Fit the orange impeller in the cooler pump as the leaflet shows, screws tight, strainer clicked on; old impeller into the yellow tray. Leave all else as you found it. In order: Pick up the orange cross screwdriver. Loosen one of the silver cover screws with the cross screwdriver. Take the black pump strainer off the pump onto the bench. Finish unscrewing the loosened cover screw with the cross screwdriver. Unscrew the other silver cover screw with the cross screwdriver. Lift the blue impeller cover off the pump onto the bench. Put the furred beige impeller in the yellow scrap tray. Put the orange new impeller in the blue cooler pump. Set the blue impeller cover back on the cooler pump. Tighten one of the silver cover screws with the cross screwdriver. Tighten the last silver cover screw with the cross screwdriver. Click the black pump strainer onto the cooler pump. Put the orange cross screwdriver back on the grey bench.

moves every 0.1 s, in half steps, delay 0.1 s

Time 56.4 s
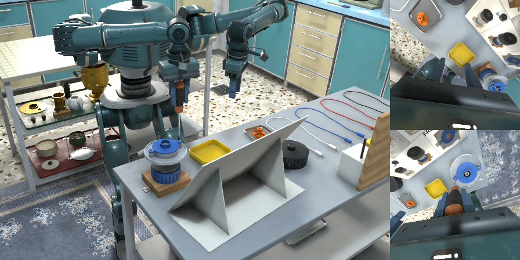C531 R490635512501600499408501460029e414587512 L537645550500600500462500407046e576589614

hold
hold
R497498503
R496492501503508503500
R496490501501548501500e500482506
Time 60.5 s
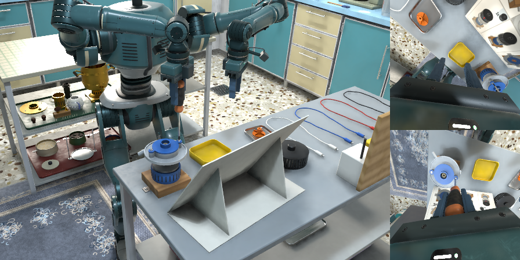C531 R489635512501600498530501595029e413574518 L537645550500600500462500407046e576589614

R499512499503376503500e500532483
R499512499503378503500
R499512499503378503500
R499512499501378504500
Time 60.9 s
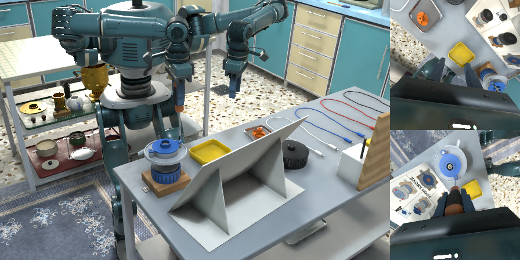C531 R490634512502600499455502590029e413578516 L537645550500600500462500407046e576589614

R499512501501378504500
R499512501501378504500e506522492
R497512500501378504500e507520493
R497512500501378504500e507520493
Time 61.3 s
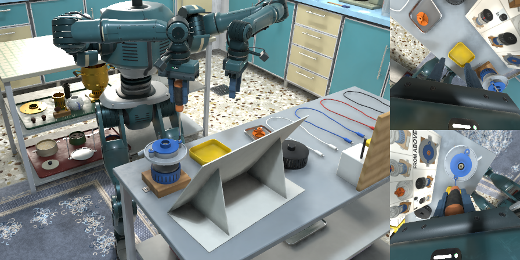C531 R490634512502600499403502524029e414583514 L537645550500600500462500407046e576589614

R497512500501384504500
R497512500501424504500
hold
hold
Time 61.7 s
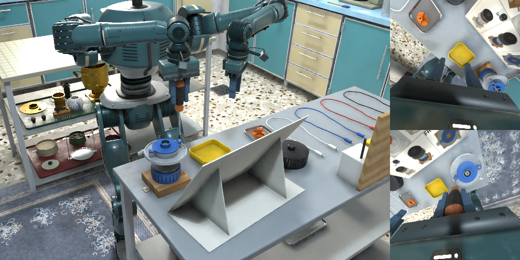C531 R490634512502600500408502460029e414586513 L537645550500600500462500407046e576589614

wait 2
R496500499501500504500
R497492500501508504500
R500488500500536503500
R500490500500566500500
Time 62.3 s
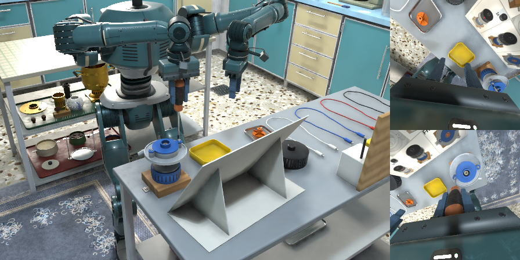C531 R490634512500600500407500462029e415586513 L537645550500600500462500407046e576589614

R500496500499588499500
R499498499499600499500
R500500500500604500500e497480508
R499498501500604500500
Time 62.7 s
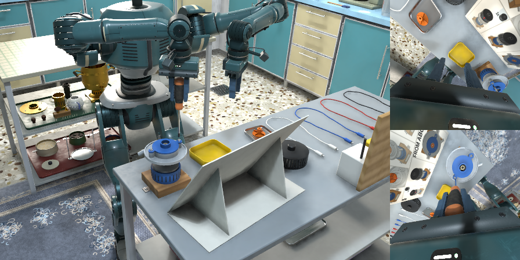C531 R490633512500600500402500520029e415583514 L537645550500600500462500407046e576589614

R500498500500606500500
R500498500500606500500
R500500500500606500500
R500500500500604500500e500476511
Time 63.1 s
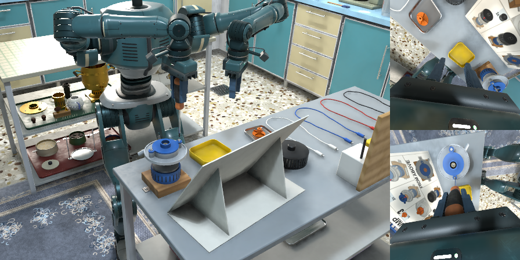C531 R490633512500600500443500582029e414579516 L537645550500600500462500407046e576589614

R500500500500604500500
R500498500500606500500
R500500500500606500500
R500500500500606500500
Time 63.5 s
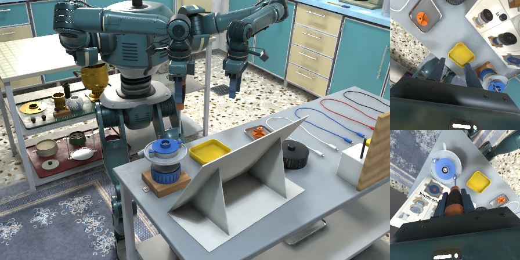C531 R490633512500600500516500599029e415575518 L537645550500600500462500407046e576588614

R499500501499606501500e504472518
R499498501499606501500
R501498501500606500500
R500500500500606500500
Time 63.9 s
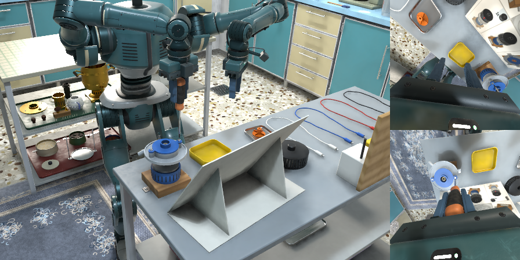C531 R490633512500600500580500559029e415569521 L537645550500600500462500407046e576588614

R500500500500604500500
R500500500500604500500e507472524
R500498500500606500500
R500498500500606500500
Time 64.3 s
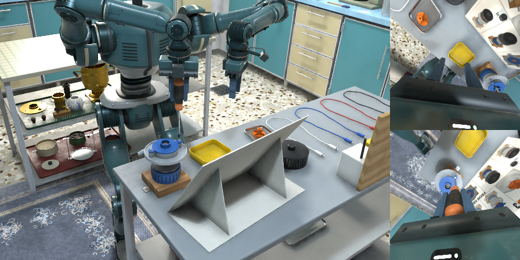C531 R490633512500600500597500478029e417563527 L537645550500600500462500407046e576588614

R500498500500604500500
R500500500500598500500
R501500501500578500500
R501500501500554500500
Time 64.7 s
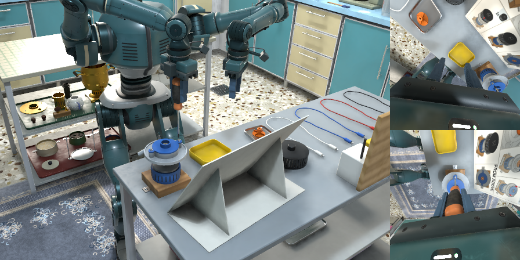C531 R490633512500600500564500423029e418560530 L537645550500600500462500407046e576588614

R500498500500530500500
hold
hold
hold
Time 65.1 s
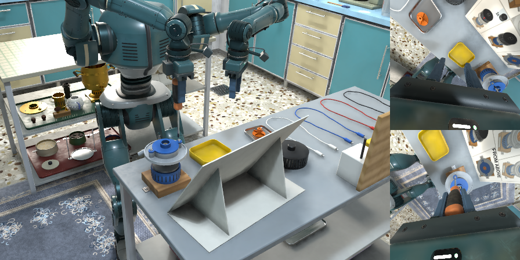C531 R490633512500600500541500409029e419558532 L537645550500600500462500407046e576588614

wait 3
R500504503
R501510504
R500512503
R499510501
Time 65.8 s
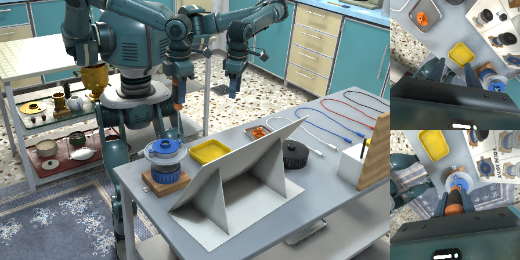C531 R490634513500600500542500409029e420558532 L537645550500600500462500407046e576588614

R500508500
R500508500
R500510500
hold
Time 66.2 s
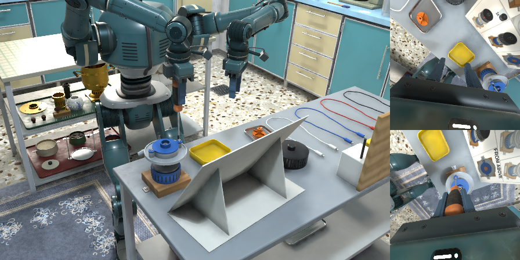C531 R490635513500600500542500409029e420558532 L537645550500600500462500407046e576588614

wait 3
R500500500
R500492500
R500490500
hold
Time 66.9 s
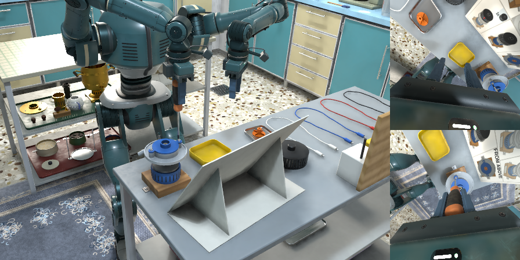C531 R490634513500600500542500409029e419558532 L537645550500600500462500407046e576588614

hold
hold
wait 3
R500504500
R501510499
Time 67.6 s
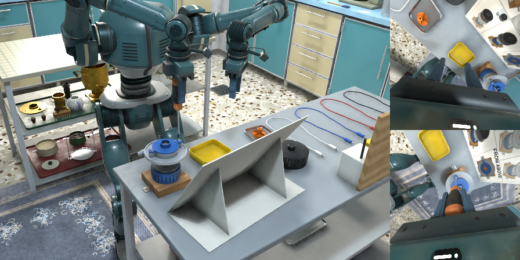C531 R490634513500600500542500409029e419558532 L537645550500600500462500407046e576588614

R501512499
R500510500
R500510500
hold
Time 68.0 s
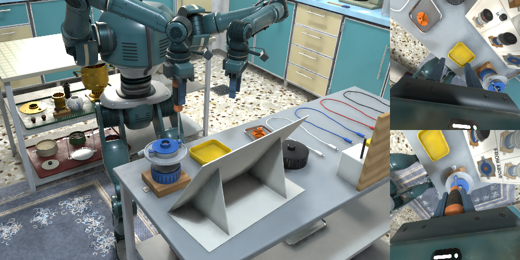C531 R490635513500600500542500409029e420558532 L537645550500600500462500407046e576588614

hold
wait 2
R500498500
R499486499
R494476497
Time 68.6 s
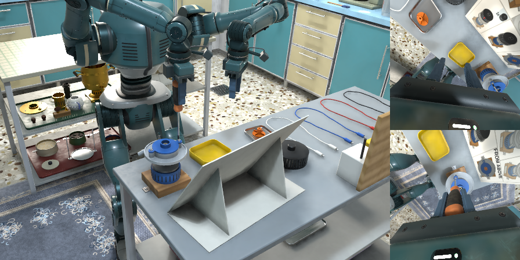C531 R490634513500600500542500409029e420558532 L537645550500600500462500407046e576588614

R489472494
R476466487500504500500
R460462477500508500500
R435470466500510500500
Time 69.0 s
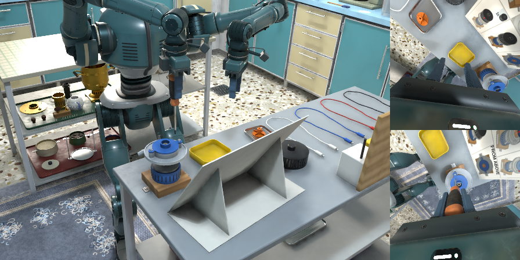C531 R486628511500600500540500408029e417557533 L537645550500600500462500407046e576588614

R420486459501510501500e429502483
R431506462501508501500e439512479
R453522473500506500500
R479520487
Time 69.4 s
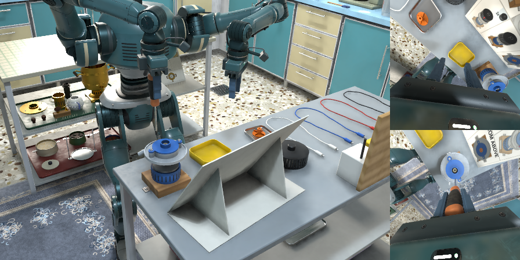C531 R472626503500600500534500406029e404556530 L537645550500600500462500407046e576589614

hold
hold
hold
hold
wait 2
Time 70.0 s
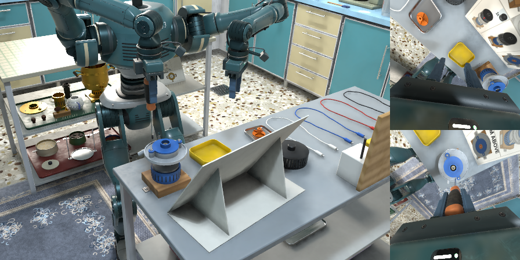C531 R470628502500600500533500406029e401557529 L537645550500600500462500407046e576589614

R520488511500498500500
R542478523500494500500
R566484533500488500500
R576498537500486500500
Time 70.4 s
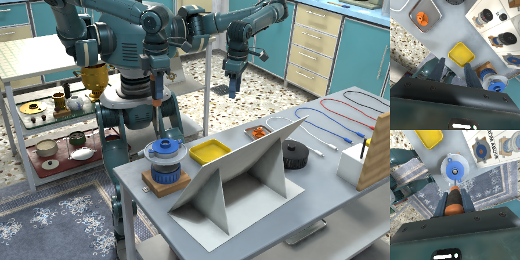C531 R476625505500600500536500407029e405557530 L537645550500600500462500407046e576589614

R569518533500488500500
R552530524500490500500
R530536513
R514532506
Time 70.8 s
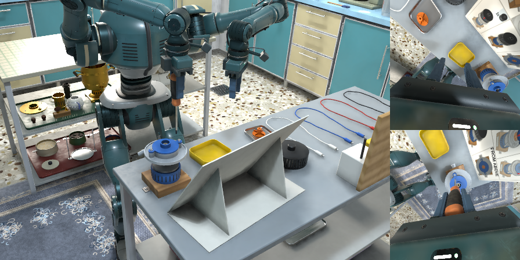C531 R490630511500600500544500410029e418560531 L537645550500600500462500407046e576589614

R503520503
R500508500
R500500500
hold
hold
